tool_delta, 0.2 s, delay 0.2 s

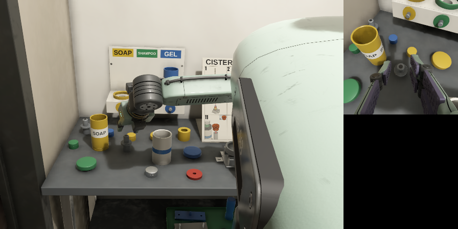R -118 417 830, -29 69 66, 91 0 40, 36. Camera 518, 2 41 91, 100 -4 0

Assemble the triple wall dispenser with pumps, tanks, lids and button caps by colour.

R492500521
